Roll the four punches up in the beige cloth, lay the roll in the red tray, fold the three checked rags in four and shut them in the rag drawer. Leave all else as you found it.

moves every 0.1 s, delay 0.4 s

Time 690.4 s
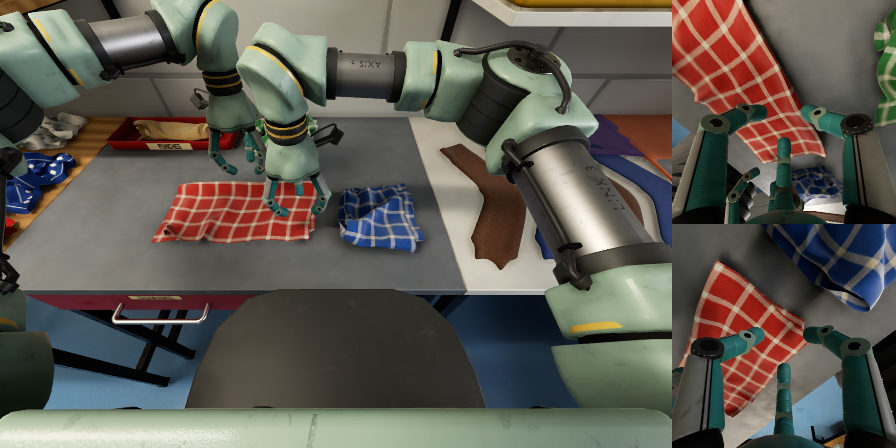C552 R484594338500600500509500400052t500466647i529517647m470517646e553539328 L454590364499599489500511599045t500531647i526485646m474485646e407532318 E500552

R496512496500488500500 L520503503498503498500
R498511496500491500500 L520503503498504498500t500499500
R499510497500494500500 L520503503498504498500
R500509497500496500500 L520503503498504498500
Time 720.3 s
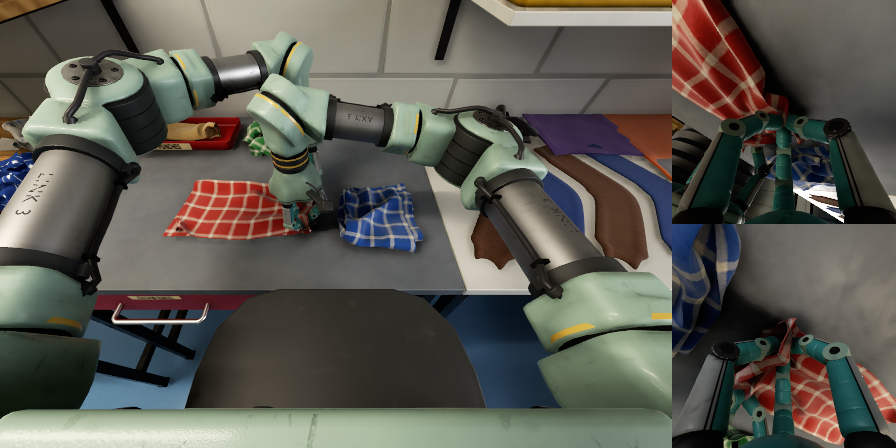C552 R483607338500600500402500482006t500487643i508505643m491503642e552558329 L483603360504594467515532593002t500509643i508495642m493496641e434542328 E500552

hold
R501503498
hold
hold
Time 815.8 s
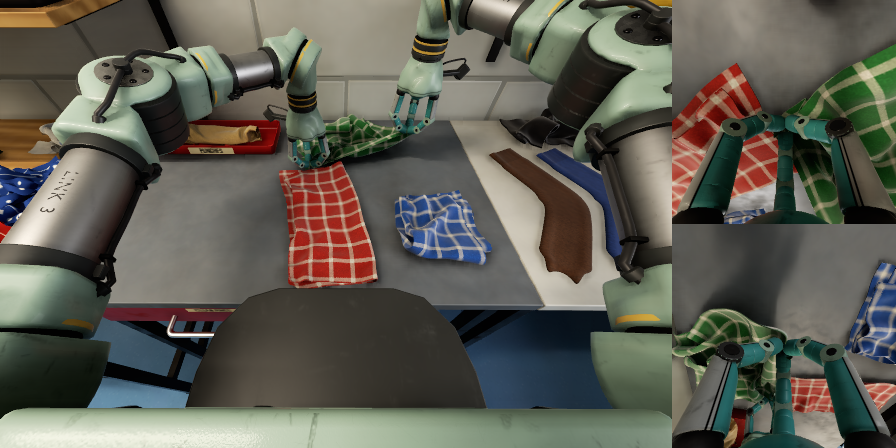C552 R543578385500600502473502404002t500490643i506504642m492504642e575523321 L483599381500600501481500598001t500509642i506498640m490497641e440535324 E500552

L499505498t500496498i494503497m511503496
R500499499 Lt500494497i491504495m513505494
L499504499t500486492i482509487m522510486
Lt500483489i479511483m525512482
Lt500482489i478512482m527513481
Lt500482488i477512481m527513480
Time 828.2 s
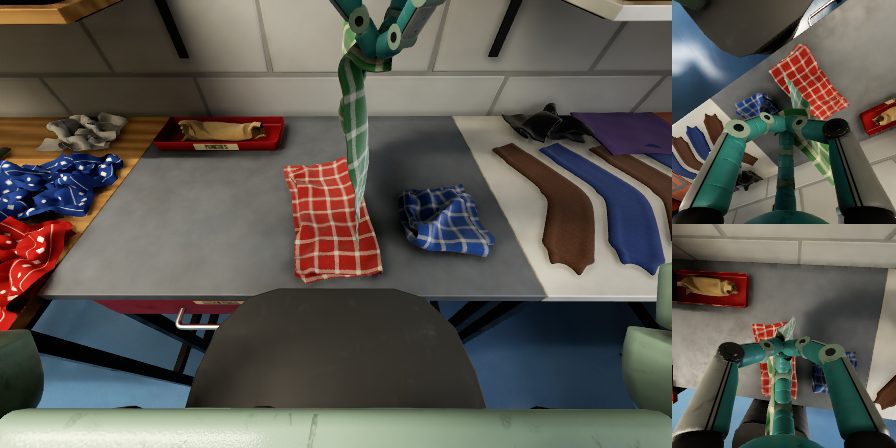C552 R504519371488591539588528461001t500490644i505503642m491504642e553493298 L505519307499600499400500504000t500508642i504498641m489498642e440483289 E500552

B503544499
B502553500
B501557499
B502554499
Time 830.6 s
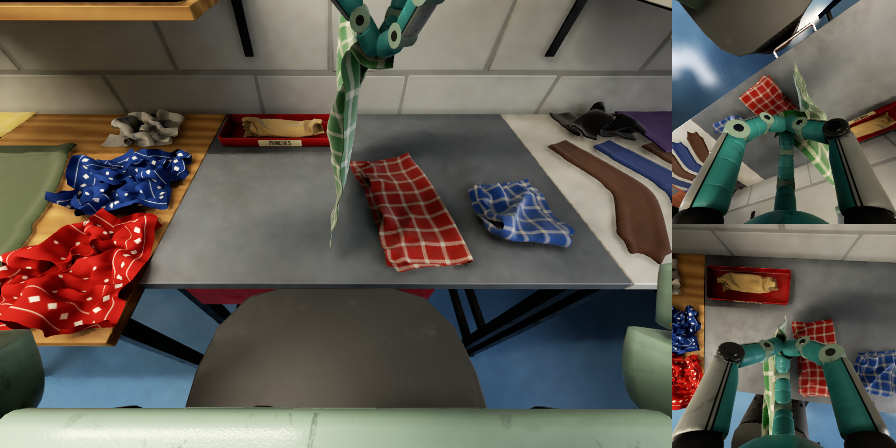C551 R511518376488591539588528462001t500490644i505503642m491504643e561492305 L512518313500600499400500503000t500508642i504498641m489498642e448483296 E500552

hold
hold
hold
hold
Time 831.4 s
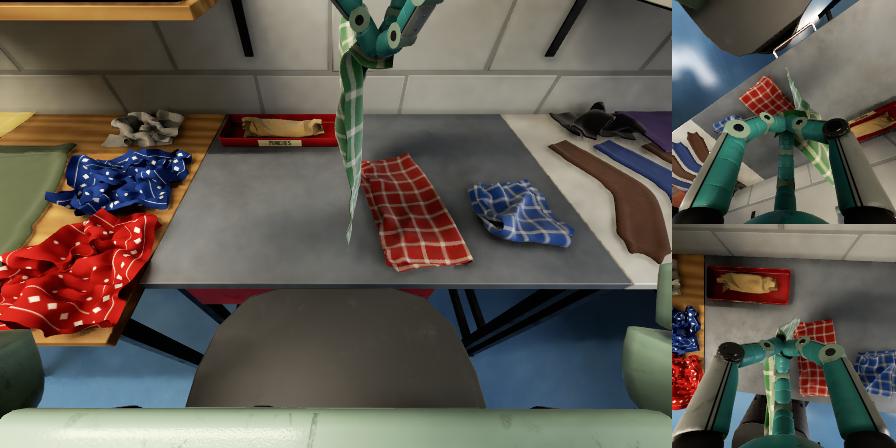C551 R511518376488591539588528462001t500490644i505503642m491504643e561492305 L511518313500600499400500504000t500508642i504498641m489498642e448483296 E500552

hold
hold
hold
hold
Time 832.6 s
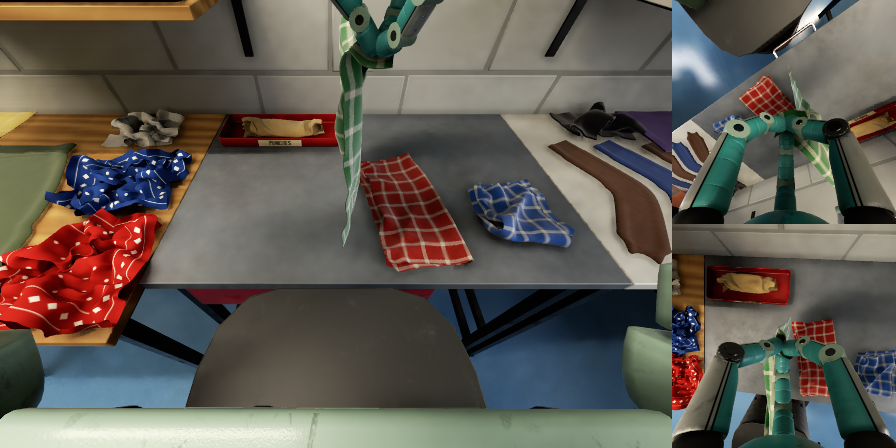C551 R511518376488591539588528462001t500490644i505503642m491504643e561492305 L511518313500600499400500504000t500508642i504498641m489498642e448483296 E500552

hold
hold
hold
hold
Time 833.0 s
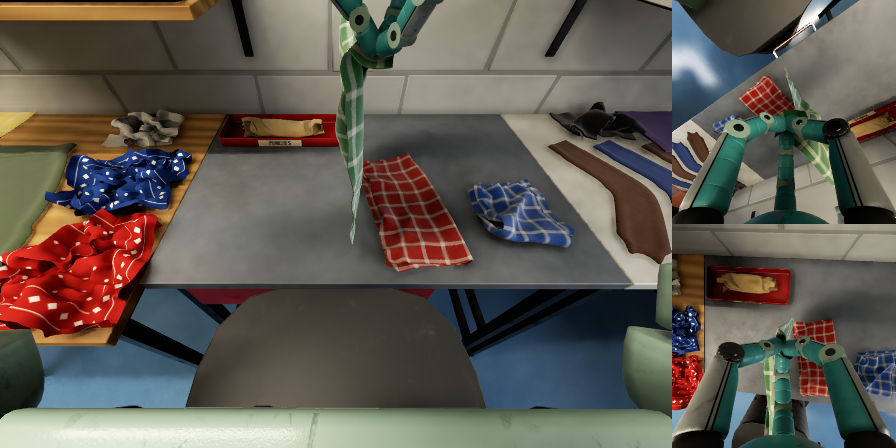C551 R511518376488591539588528462001t500490644i505503642m491504643e561492305 L511518313500600499400500504000t500508642i504498641m489498642e448483296 E500552

hold
hold
hold
hold
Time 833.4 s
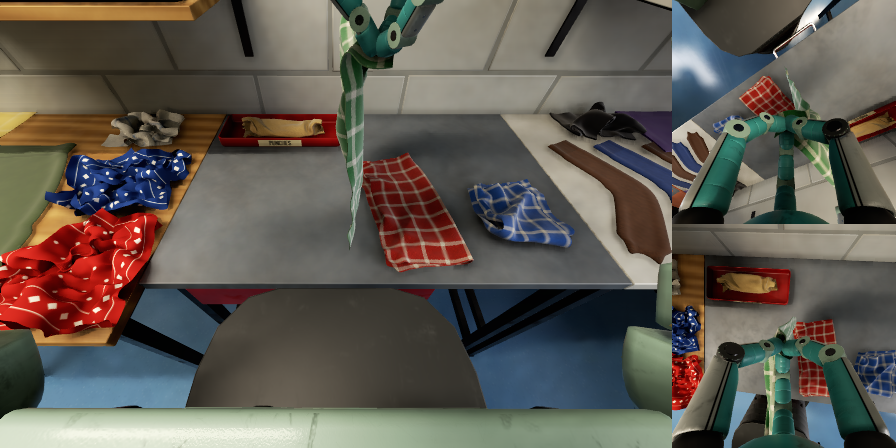C551 R511518376488591539588528462001t500490644i505503642m491504643e561492305 L511518313500600499400500504000t500508642i504498641m489498642e448483296 E500552

hold
hold
hold
hold
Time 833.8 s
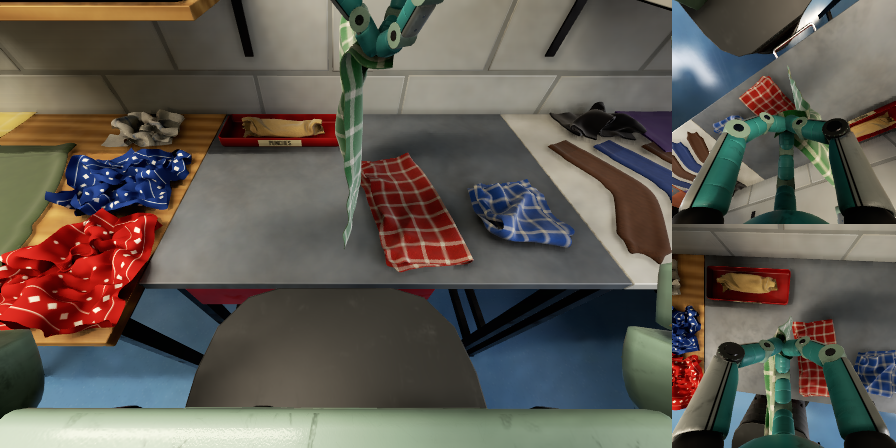C551 R511518376488591539588528462001t500490644i505503642m491504643e561492305 L511518313500600499400500504000t500508642i504498641m489498642e448483296 E500552

hold
hold
hold
hold
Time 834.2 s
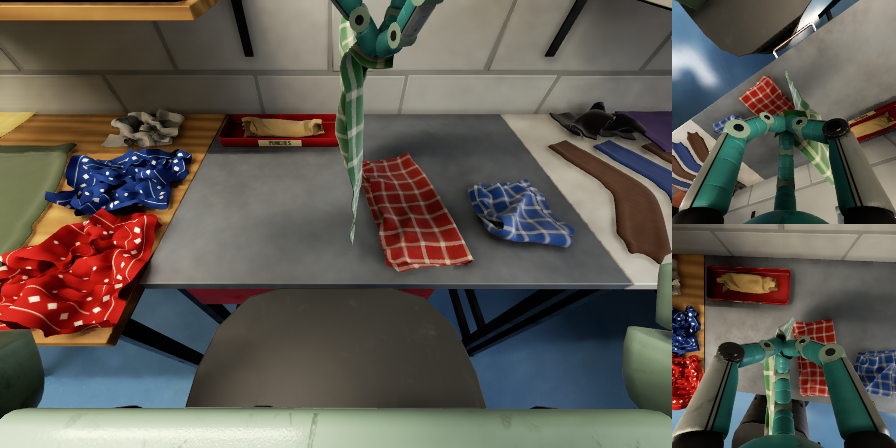C551 R511518376488591539588528462001t500490644i505503642m491504643e561492305 L511518313500600499400500504000t500508642i504498641m489498642e448483296 E500552

hold
hold
hold
hold
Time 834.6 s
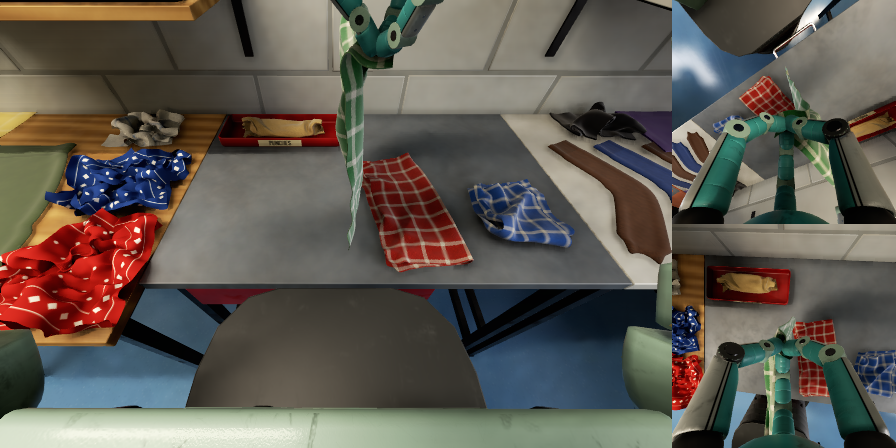C551 R511518376488591539588528462001t500490644i505503642m491504643e561492305 L511518313500600499400500504000t500508642i504498641m489498642e448483296 E500552

hold
R497506497 L499506497
R495514495499500500500 L498514495
R493520494 L496520495
R492522494 L495522495
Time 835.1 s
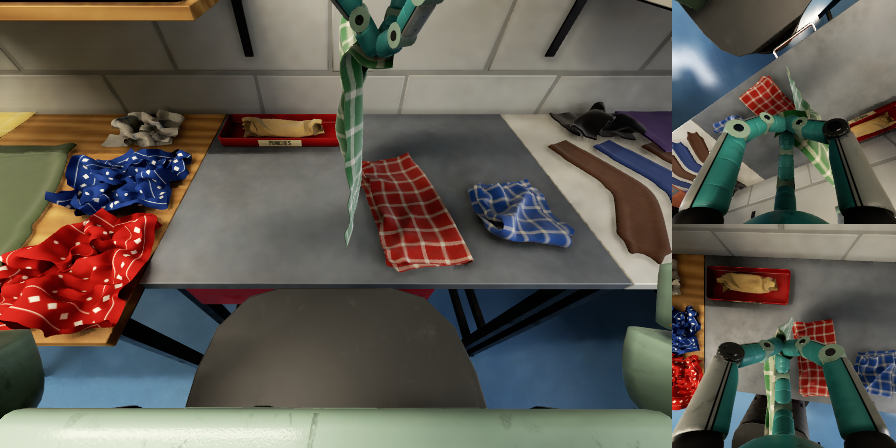C551 R511518376488591539588528462001t500490644i505503642m491504643e561492305 L511518313500600499400500504000t500508642i504498641m489498642e448483296 E500552

R491522495499500500500 L494522496
R490521495499500501500 L493521495
R490520496498500502500 L491520496
R488520497 L488520497
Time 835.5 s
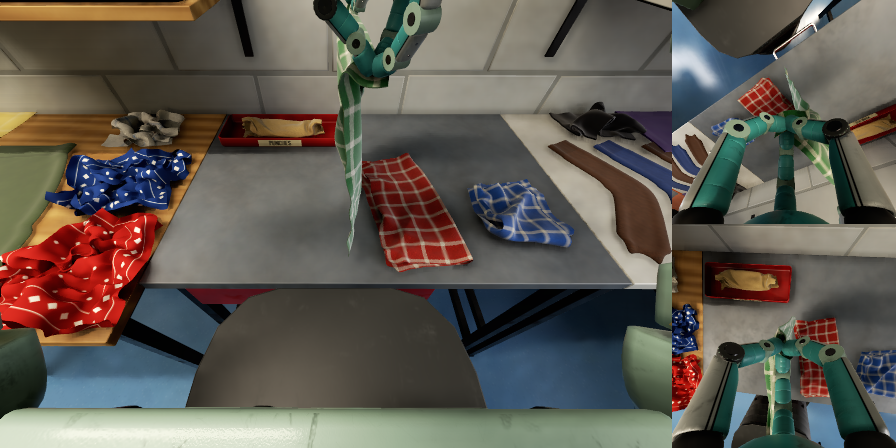C551 R509523375488592538588527461001t500490644i505503642m491504643e563494306 L510523312500600499400500504000t500508642i504498641m489498642e445486299 E500552

R487520498499501503500 L487520498501500500500
R486519499499502503500 L485520499
R485519499499502503500 L484519498
R485518499499502503500 L484518498
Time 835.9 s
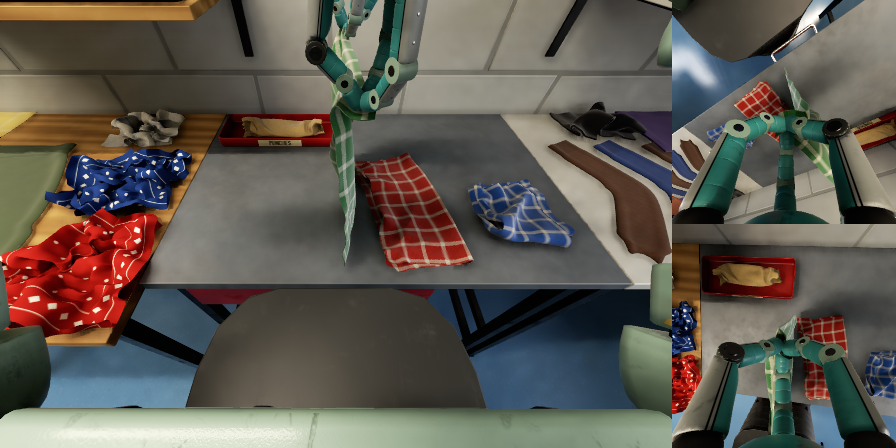C551 R506531374487592537588528461001t500490644i505503642m491504643e565497308 L508531311500600499400500504000t500508642i504498641m489498642e441490303 E500552

R484517498499501503500 L484517498
R484517498499501504500 L483517498
R483516498 L483516498
R483516499500501503500 L482516498
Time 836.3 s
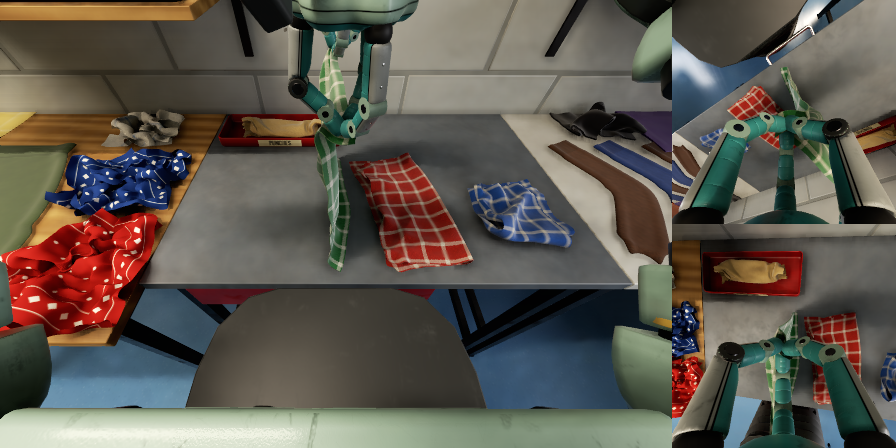C551 R501537374485592536586530459001t500490644i505503642m491504643e564501311 L503537311500600500400500504000t500508642i504498641m489498642e435494305 E500552

R482516498500501503500 L482516498
R482516498500501503500 L481515498
R481516498500501504500 L482515498
R481515499 L482515498
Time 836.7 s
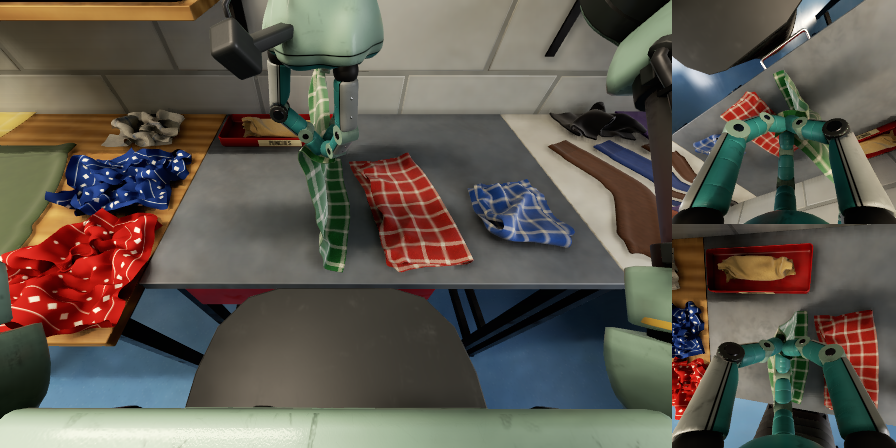C551 R495543373482592535584533458001t500490644i505503642m491504643e562504313 L498543311500600500400500504000t500508642i504498641m489498642e429498307 E500552

R481514498499501504500 L481515498
R481514498 L481515498
R481514498500501503500 L480514498
R481515499500501503500 L481514498
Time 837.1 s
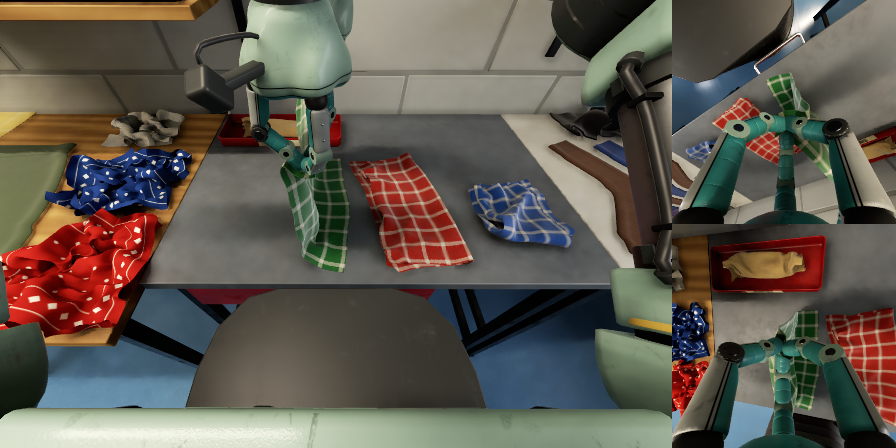C552 R492550374479591535582536456001t500490644i505503642m491504643e563510315 L494550311500600500400500504000t500508642i504498641m489498642e425504309 E500552

R481514499500501504500 L481514498
R481514498500501504500 L481514498
R482514498500501504500 L481514498
R482514498500501504500 L481514498
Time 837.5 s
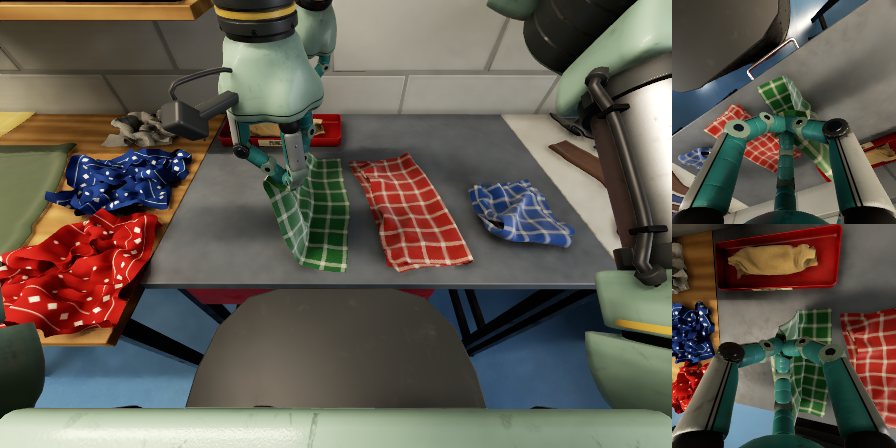C552 R486555373477591535581538455001t500490644i505503642m491504643e559513317 L487555311500600500400500505000t500508642i504498641m489498642e419508309 E500552

R482514498500501504500 L481514498
R481514498499501504500 L481514498
R481514499500501504500 L481514498
R482514499500501504500 L481514498
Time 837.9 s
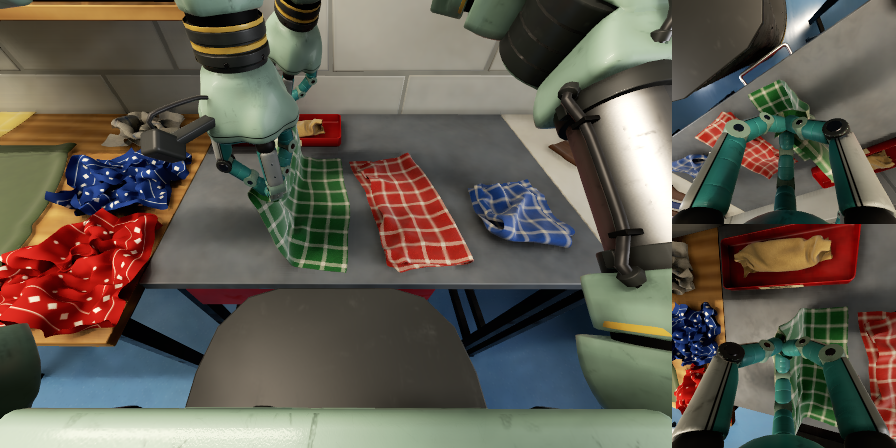C552 R479560373473590535578541454001t500490644i505503642m491504643e556517319 L481561311500600500400500504000t500508642i504498641m489498642e412512308 E500552

R482514498500501504500 L481514498
R482513498500502504500 L481513498
R481513498499502504500 L481513497
R481513498500502504500 L481513498
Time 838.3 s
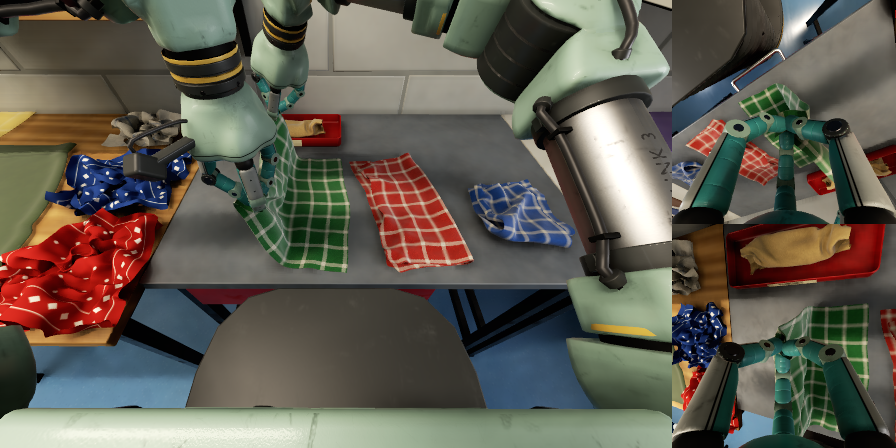C552 R473566373470589535576544453001t500490644i505503642m491504643e553521321 L474566310500600500400500505000t500508642i504498641m489498642e406516307 E500552

R481513498500502504500 L481513498
R482512499500501504500 L482512498
R488508499500501503500 L487508498
R494504499
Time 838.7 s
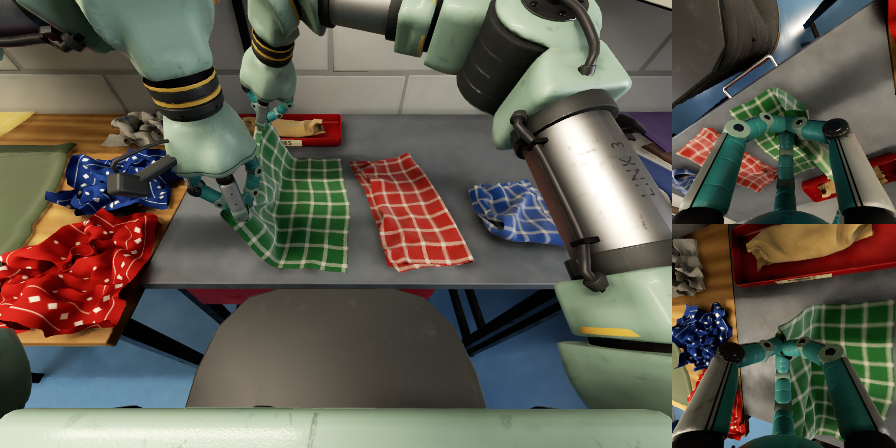C552 R466570373467588535573547451001t500490644i505503642m491504643e549525322 L468570310500600500400500504000t500508642i504498641m489498642e399520304 E500552

L499501499500500500500
hold
hold
hold
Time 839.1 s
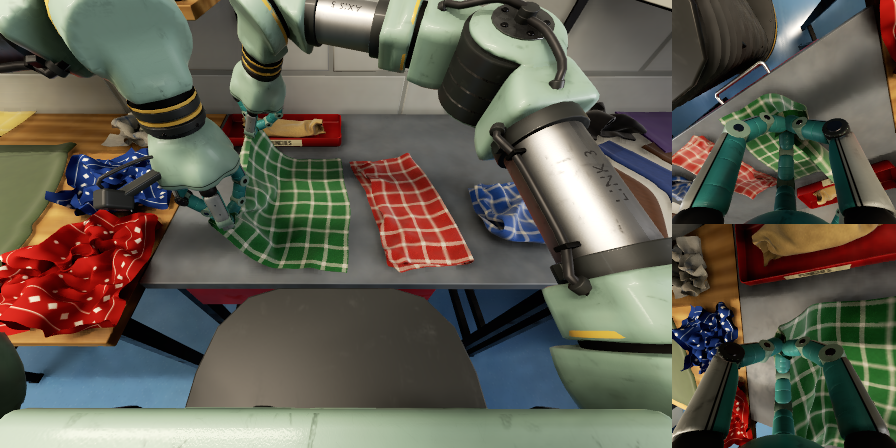C552 R461574373465587535571549450001t500490644i505503642m491504643e546528322 L463574310500600500400500504000t500508642i504498641m489498642e395522302 E500552

hold
L501498498
R502499499 L502499498
R506502500499499499500 L506502499
R512506500497498497500 L512507500500499500500
R517510501496497495500 L517510500
R520511502496496494500 L520511500
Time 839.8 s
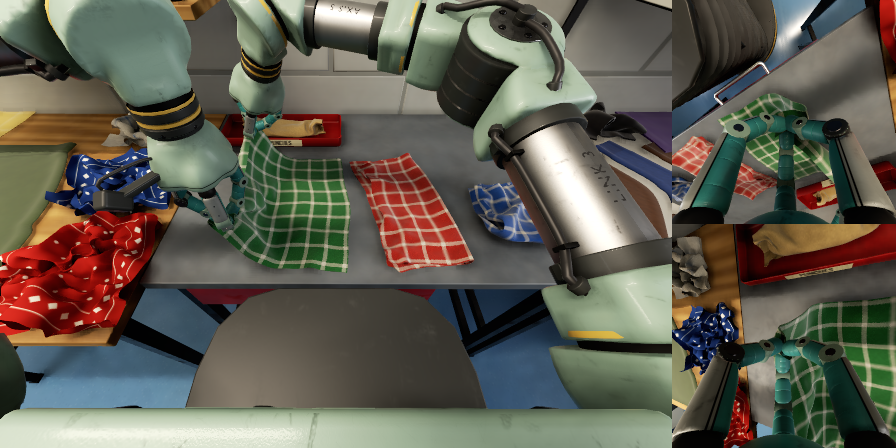C552 R461574373464587535571550450001t500490644i505503642m491504643e546529322 L463574310500600500400500504000t500508642i504498641m489498642e394523302 E500552

R521512502496496494500 L521511500500499500500
R520511501496496494500 L521512500
R520511501496496495500 L520512500500499500500
R519511501496497495500 L520512500
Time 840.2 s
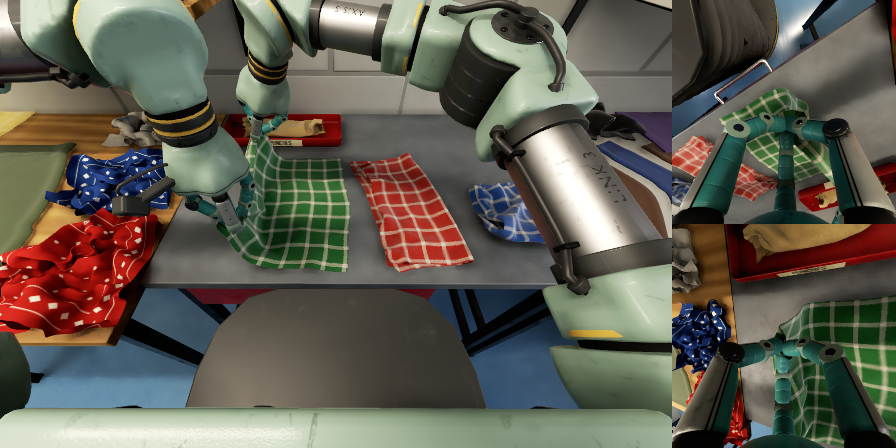C552 R466577373467589531575544450001t500490644i505503642m491504643e548529323 L467577311500600500400500503000t500508642i504498641m489498642e398524306 E500552

R520512501496497494500 L520512500500499500500
R520512501496497494500 L520512501
R520512501496496494500 L520512501500499500500
R520512501496496494500 L520512501
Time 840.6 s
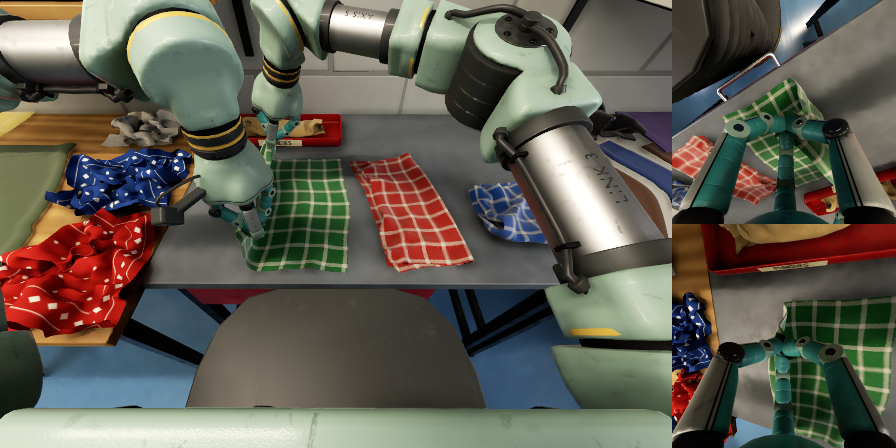C552 R472581374472593525579537452001t500490644i505503642m491504643e550530323 L473581311500600500400500503000t500508642i504498641m489498642e404526310 E500552

R520512501496496494500 L520512501500499500500
R520511501496496495500 L520512500
R519511501496496495500 L520512500500499500500
R519512501496496494500 L520512500
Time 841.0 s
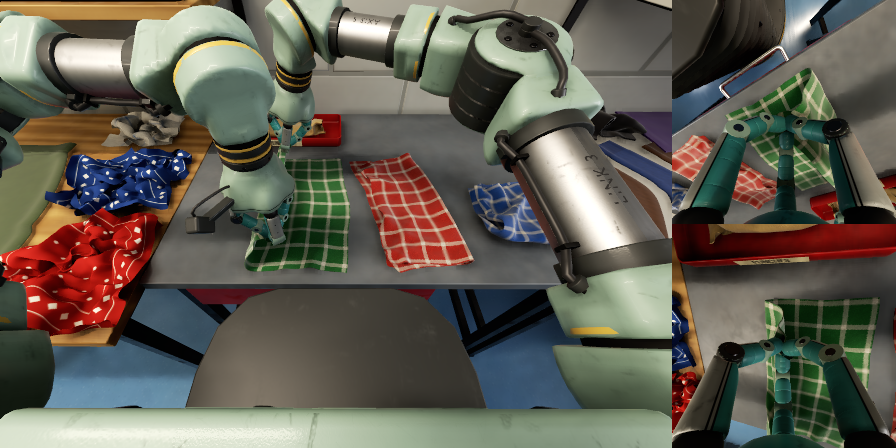C552 R478586374477595520583530454001t500490644i505503642m491504643e551531323 L480586311500600500400500502000t500508642i504498641m489498642e411529315 E500552

R519512501496497494500 L520512500500499500500
R520512501495497494500 L520512501
R520511501495497494500 L520512500501499499500
R520511501496496494500 L520512501
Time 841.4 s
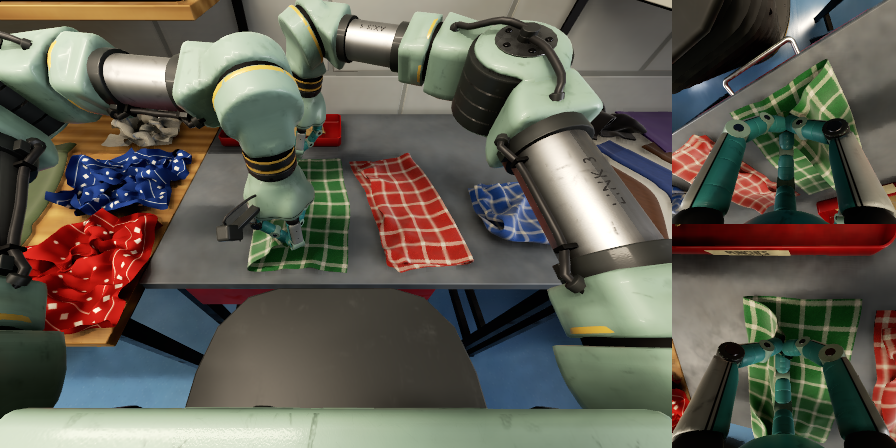C552 R484590375482597515587522456001t500490644i505503642m491504643e552532324 L486590312500600499400500501000t500508642i504498641m489498642e417532318 E500552

R519512500496496494500 L520512500500499500500
R519512500496496494500 L520512501500499500500
R519512500496496494500 L520512500500499500500
R519512501496496494500 L520512500500499500500
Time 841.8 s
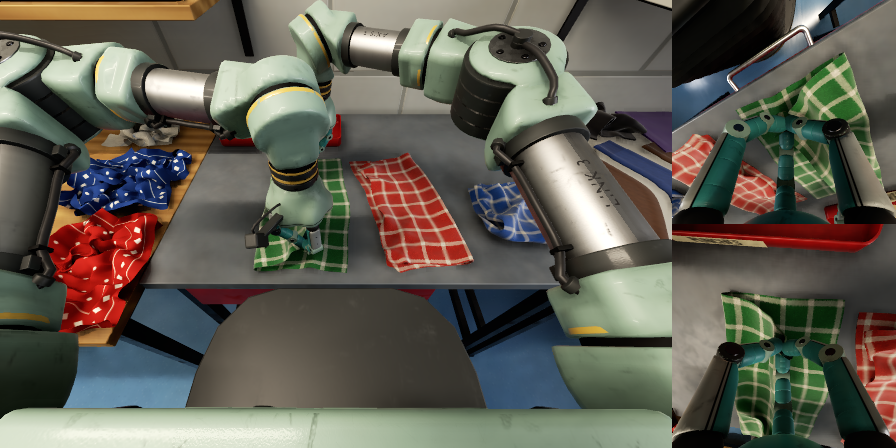C552 R491594375489599509590514458001t500490644i505503642m491504643e551534324 L492594312500600500400500500000t500508642i504498641m489498642e423535321 E500552

R519512501496496494500 L519511501
R519511501496497495500 L519511501500499500500
R514508500497498496500 L514508500
hold
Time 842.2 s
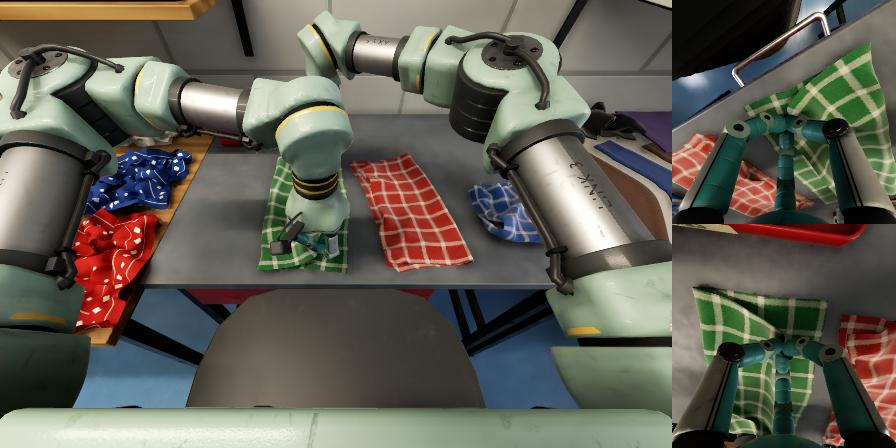C552 R497599376495600504592506462001t500490644i505503642m491504643e551535324 L499599313500600499400500498000t500508642i504498641m489498642e430538324 E500552

L503501499
hold
hold
hold
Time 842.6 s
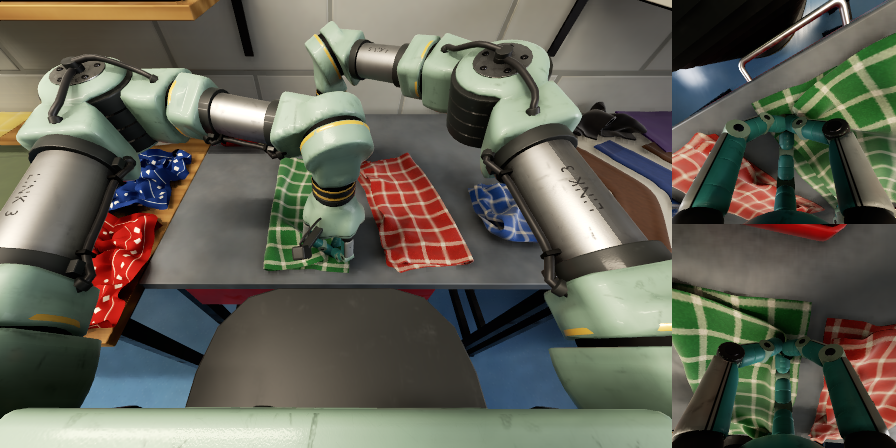C551 R499600376500600500594500465001t500490644i505503642m491504643e548535324 L501600313500600499400500497000t500508642i504498641m489498642e433538324 E500552

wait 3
R502500498500499500500 L503501499501499500500
R504502498 L504503499
L504503499
R503502498500500501500
hold
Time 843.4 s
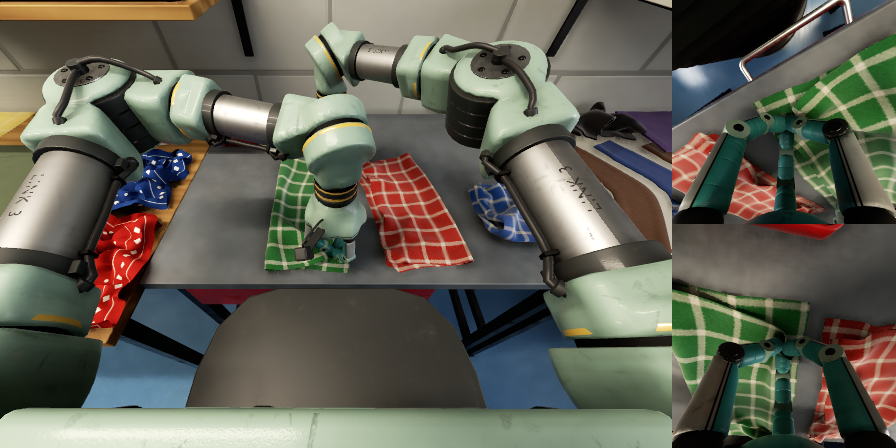C552 R502602376500600500594500465001t500490644i505503642m491504643e550537325 L504602313500600500400500497000t500508642i504498641m489498642e435540325 E500552

hold
hold
L501499499
Rt500519488i479488483m526487481 Lt500483490i480511484m526511482
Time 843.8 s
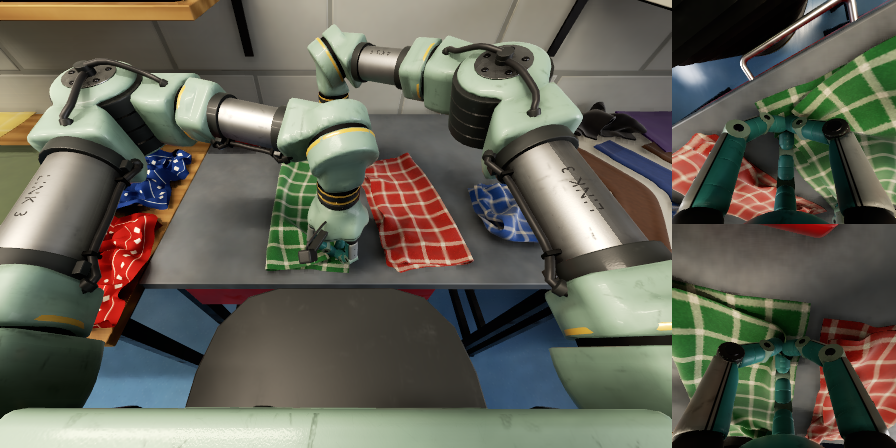C551 R500601376500600500594500466001t500490644i505503642m491504643e549535325 L502601313500600500400500496000t500508642i504498641m489498642e434539324 E500552

Rt500510494i489493492m516493491 Lt500492496i490505494m516506492
R500499499t500496501i505503502m499502501 Lt500507502i506496503m500496501
Rt500490503i512507505m492506504 L500500498t500512504i513492505m494493504
R500500500t500489503i513508505m491507504 Lt500513504i515491506m493491504
Rm492506503 L500500498i510493504
Rt500498501i504502501m497503501 L501500499t500503501i504497501m497498501
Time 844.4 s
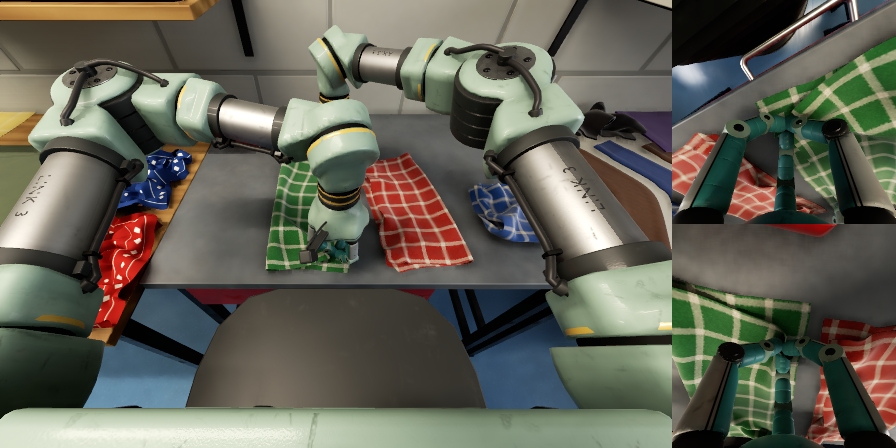C552 R503603376499600500594500465002t500489644i506503642m490504643e552537325 L505603313500600500400500497000t500508643i505498642m489497643e437541325 E500552

R500500498i500500499m499501500 L501501499
Rt500499500i501501500m497502500 Lt500502500i501499500m496499500
R501500499i501501500 L500500499t500503500
R501500499m496502500 Lm495497501
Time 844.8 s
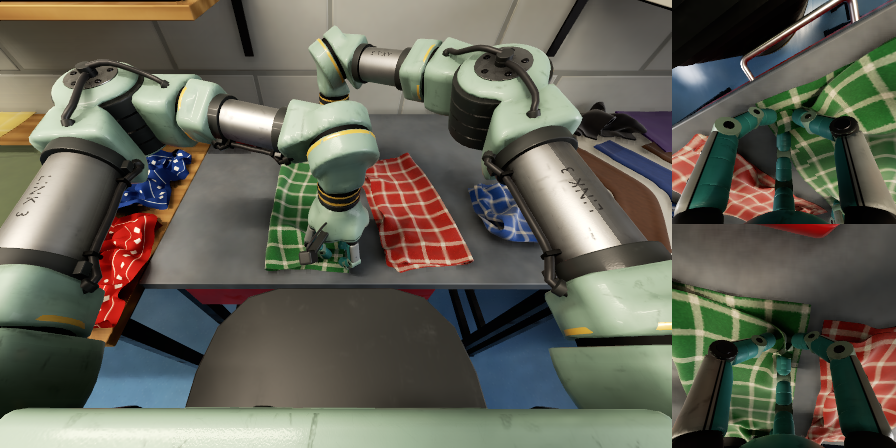C551 R500602376499600500594500466026t500479647i518511647m483510647e549536325 L502602313500600500400500496025t500521647i518490647m483490647e434540324 E500552

Rt500498500 Lt500503500
R500500499t500496500i503501500m495502501 Lt500505500i504498500m494496501
Rt500495500i503502500m495502501 L501500499t500506500m494496501
Ri504502500
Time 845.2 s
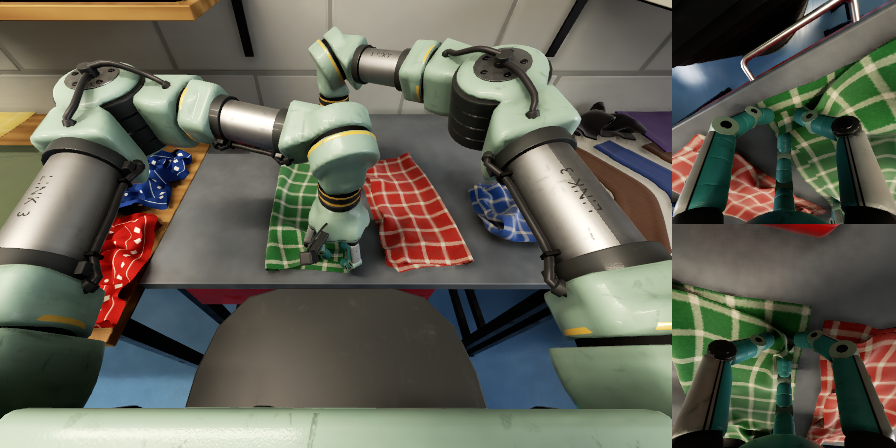C551 R500602376499600500594500466028t500478647i519511647m481511646e549536325 L503602313500600500400500496027t500522646i518489647m481490646e434540324 E500552

R500500499t500497500 Li501499500m495497501
Rt500495500i505503500m495502500 Lt500505500i502499500m494495501
R501500500t500495500i505503500 L500500498m494495501
Rt500493500i507504500m493504500 Lt500507500i504498500m492494501
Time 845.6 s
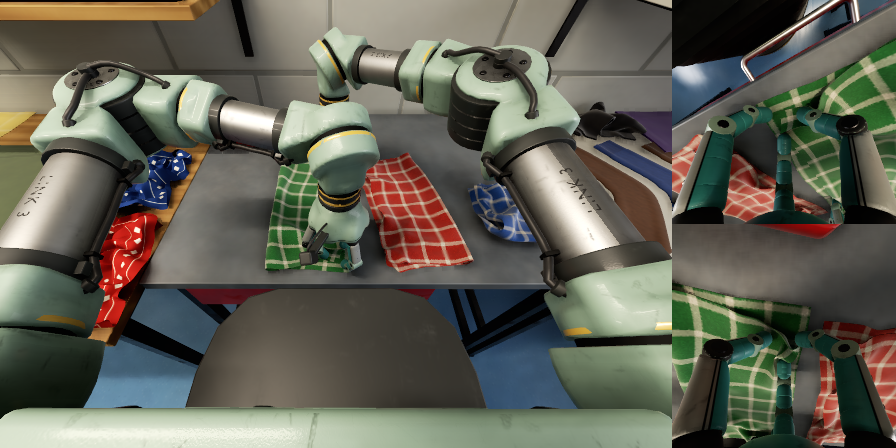C551 R500602376499600500594500466034t500475646i521512646m478513647e549536325 L503602313500600500400500496035t500527646i521488647m478488646e434540325 E500552

Rt500494500m494503500 L501500498t500505501
Rt500492500i508504500m493504500 Lt500507501i506496500m491494501
R500499500 Li505497500m492494501
Rt500493500i508504500m494504500 L501500499t500507500i505497500m490493501
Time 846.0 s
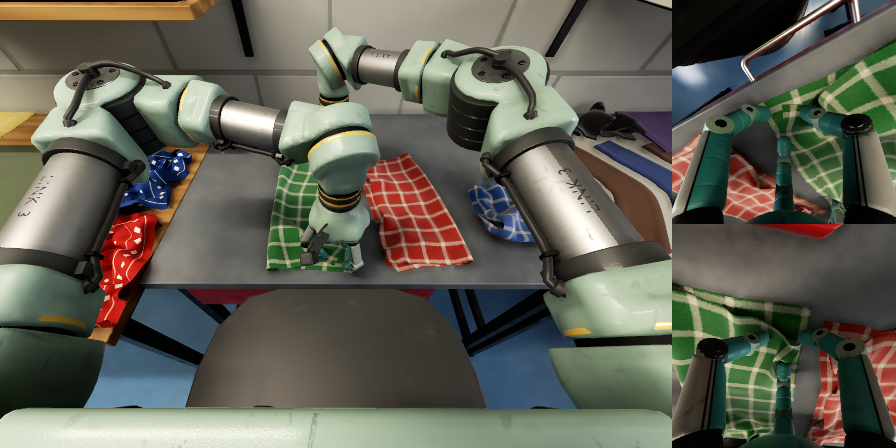C551 R500602376499600500594500466043t500470646i525514646m474515646e548536325 L503602312500600500400500496042t500531646i523487646m475486646e435540325 E500552

R500500500i502501500m497502500
Rt500506499i490495498m509495498 L501500498
Rt500518496i477487493m523488493 Lt500498500i496503499m502500500
Rt500528491i467481485m533482485 Lt500489498i487508496m513508497
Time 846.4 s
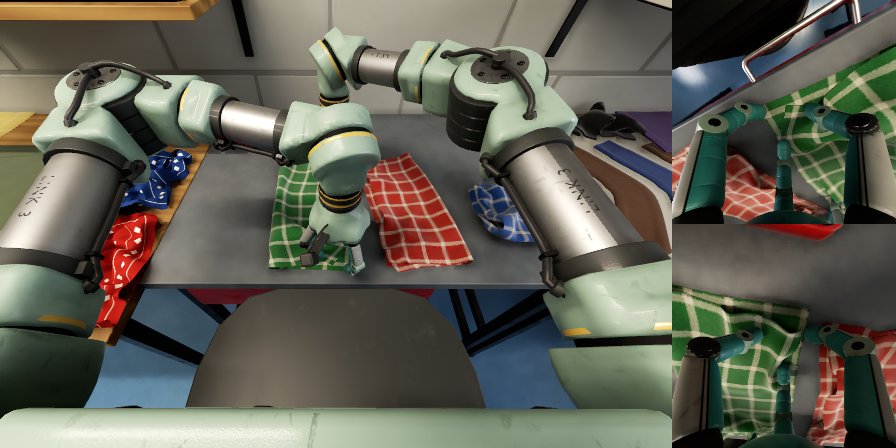C552 R503604377499600500594500465058t500463646i532518646m467518646e551538325 L505604313500600500400500497054t500536646i529483646m469482646e437542326 E500552

R501499499t500523491i473485486m527485486 L500499499t500481494i477513490m525514491
R501499499t500489505i515509507m485508507 Lt500479493i475514488m527516488
Rt500476508i526516511m474515511 L500499499t500488496i486508494m515509494
Rt500475507i528517509m473517509 L500500499t500498501i499501502m501501502
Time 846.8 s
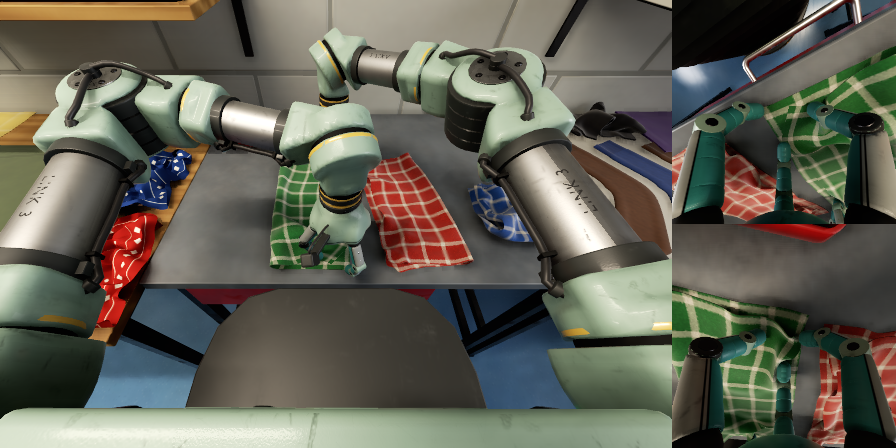C552 R503604377499600500594500465020t500478642i514508640m486508640e550539325 L505604313500600500400500497051t500535646i526485645m469482646e437542326 E500552

R500501498t500486503i512507503m489507503 Lt500503504i506496506m494496506
R500502498t500492501i502501500m495503501 L500501499t500504504i507496506m494496506
L500501500t500502503i505497505
R500501498t500496500 L500501499t500498501i501499503m499499502
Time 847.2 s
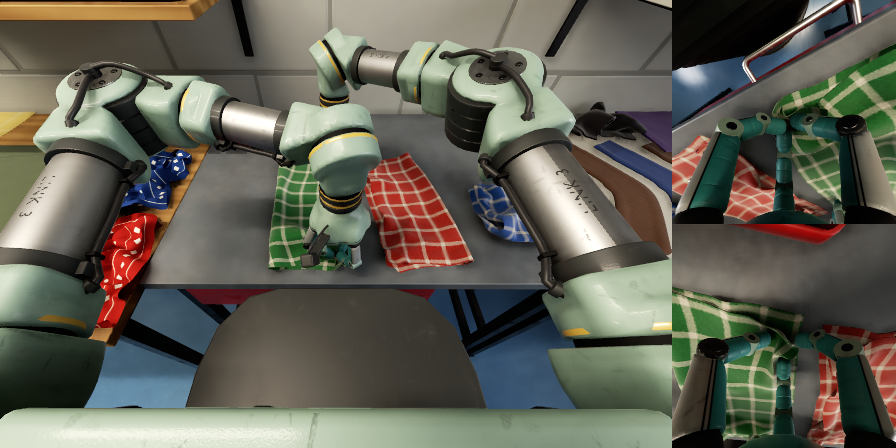C551 R500602377499600500594501466050t500467646i529517647m472516646e548536325 L503602312500600500400500496006t500517640i506497638m491495638e435540325 E500552

Rt500498499 L500501499t500494499i494504499m506504498
Rt500500499m498502500 Lt500492498i491505497m509505497
Rt500501500 Lt500496499i496503498m505503498
R500500498t500502500 L500500499t500500501i500500501m501500501
